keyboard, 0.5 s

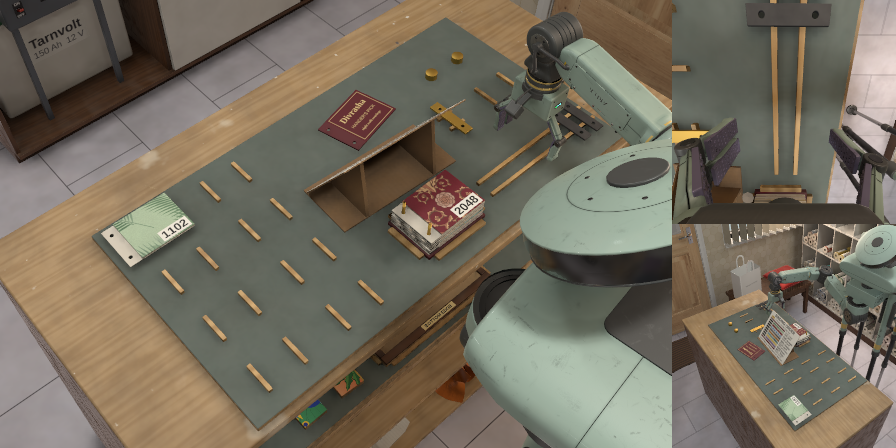R 356 1126 1048, -1 100 0, 66 0 -75, 108. Base. Camera 1198, -1 80 60, 100 1 0

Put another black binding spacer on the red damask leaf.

> d86 f14 w71 x1
